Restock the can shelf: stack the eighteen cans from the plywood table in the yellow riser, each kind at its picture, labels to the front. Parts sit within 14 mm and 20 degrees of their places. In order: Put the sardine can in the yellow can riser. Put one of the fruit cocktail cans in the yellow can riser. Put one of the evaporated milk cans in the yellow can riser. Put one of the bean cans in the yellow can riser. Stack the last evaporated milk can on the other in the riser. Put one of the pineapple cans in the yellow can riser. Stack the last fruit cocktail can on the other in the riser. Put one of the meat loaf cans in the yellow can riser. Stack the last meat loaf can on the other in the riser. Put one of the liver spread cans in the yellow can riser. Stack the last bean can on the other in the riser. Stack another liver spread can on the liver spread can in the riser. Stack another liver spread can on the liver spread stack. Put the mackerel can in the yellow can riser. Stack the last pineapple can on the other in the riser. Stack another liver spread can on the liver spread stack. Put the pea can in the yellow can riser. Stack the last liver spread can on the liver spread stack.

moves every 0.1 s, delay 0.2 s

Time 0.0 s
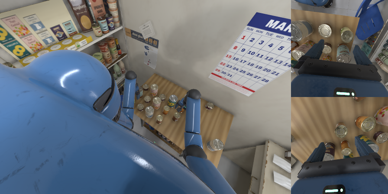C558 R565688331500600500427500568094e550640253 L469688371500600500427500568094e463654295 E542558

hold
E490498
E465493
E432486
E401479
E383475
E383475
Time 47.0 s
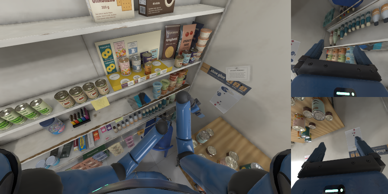C549 R586650345569572511485500599094e545653273 L531687351525572565407500536094e457655260 E500549

R533521480500518500500 L507500502
R533521481500518500500 L507499502
R532520481500519500500 L506500502
R532520481500519500500 L506500501
R532521481500519500500 L506499501
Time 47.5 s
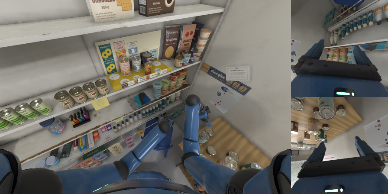C549 R602660335568572488517500598094e551654271 L535686352525572565407500536094e460654262 E500549

R532521481500519500500 L505499501
R531520481500518500500 L504500501
R531520482500518500500 L503500501
R531521482500519500500 L502500501
R529519483500518500500 L502500501
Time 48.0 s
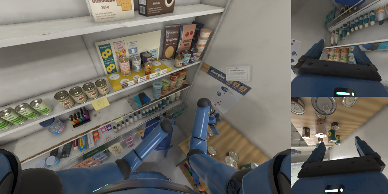C549 R622673323558572462555500584094e558652273 L538687353525572565407500536094e463653263 E500549

R525517484500515500500
R520513488500512500500 L501499500
R513508492500508500500 L501499500
R506504496500504500500
R502501499 L500500500
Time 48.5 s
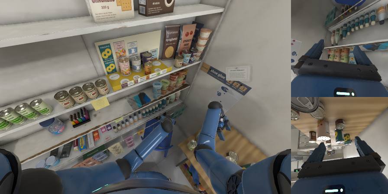C549 R635683314544572446577501564094e567648277 L539686353525572565407500536094e463653264 E500549

hold
hold
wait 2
R500500499
R501500499
hold
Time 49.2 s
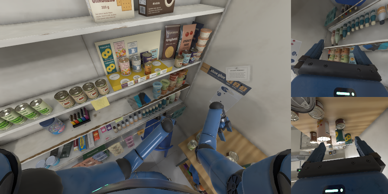C549 R636683314543572446578500563094e569648278 L539687353525572565407500536094e464652264 E500549

R500499500
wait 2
B499498497
B498494489
B496488477
B493482464
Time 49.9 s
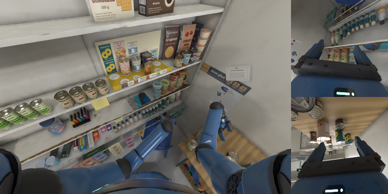C549 R637683314543572446578500563094e569648278 L539687353525572565407500536094e464652264 E500549

B490476453
B489471444
R503501497501500500500 B488468437
B486465430
B485464427
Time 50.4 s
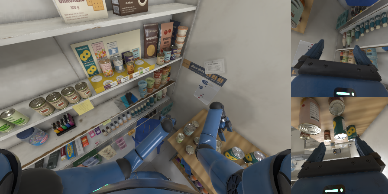C549 R637683313543572445578500563094e570648278 L539687353525572565407500536094e464652264 E500549

B484463425
B484463424
R500499499 B485464426
B486466431
B487469437
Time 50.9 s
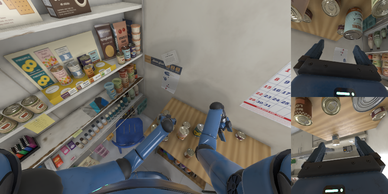C549 R637683313544572446578500563094e569648277 L539687353525572565407500536094e464652264 E500549

B489473445
B492477454
B494482465
B496488477
B498495489
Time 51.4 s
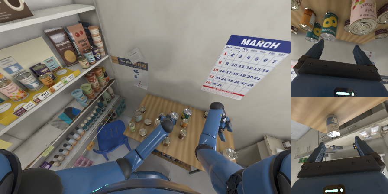C549 R636684314543572446578500563094e568648278 L539687353524572565407499536094e463652264 E500549

hold
hold
hold
hold
hold
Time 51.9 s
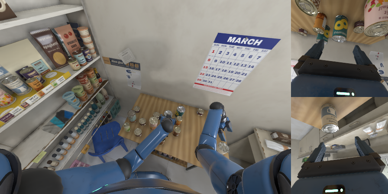C549 R637683314544572446578500563094e569648278 L539687353525572565407500536094e464652264 E500549

R498505500 B500500500
R491510501
R482516502
R477521503
R478522502
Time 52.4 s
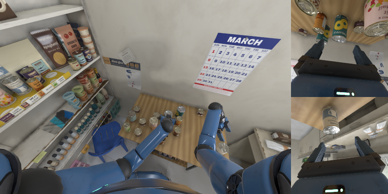C549 R634686314544572446578500563094e567648278 L539687353524572565407500536094e463652264 E500549

R482520502
R487514501
R492509500
hold
hold
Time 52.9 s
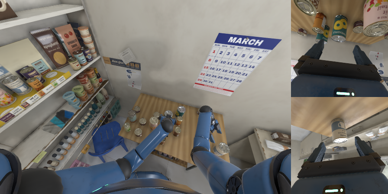C549 R625696315544572446578500563094e563650276 L539687353525572565407500536094e464652264 E500549

R500499501
hold
R500500500 L500500500
R502502497498499499500 L501503503501500500500
R504505494496499497500 L503507507503500499500
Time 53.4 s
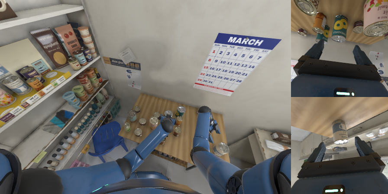C549 R624697315544572446578500563094e563650276 L539687353525572565407500536094e464652264 E500549

R508510489493498494500 L505513514505500498500
R511514485491496492500 L507519519507500497500
R512517484490496492500 L508524523507500497500
R513518484491497492500 L509525524506501498500
R516520483494498493500 L508522522
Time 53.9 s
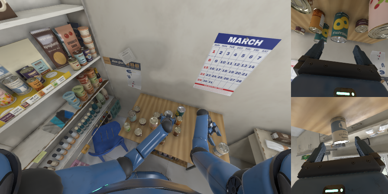C549 R627701311551563441576500565094e563650275 L541692359526567570407500535094e465651266 E500549

R517523482496498496500 L507519518502500499500
R514521484498499498500 L505515514
R511516487 L504511510
R507510492 L503507506
R504506495 L501505503
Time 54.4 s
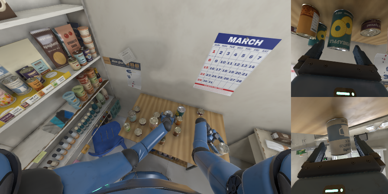C549 R635713301559550436573500568094e565650275 L545704370528561574407500536094e472646274 E500549

R502503498 L500502502
hold
hold
hold
hold
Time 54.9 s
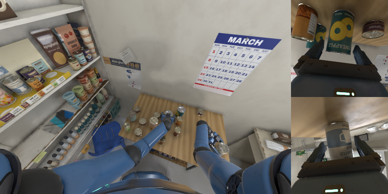C549 R637716299559550437573500568094e567649276 L546706372528561574407500536094e475644277 E500549

hold
L499500500
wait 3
R500500500500500500469 L500499500500500500470
hold
L500500500
hold
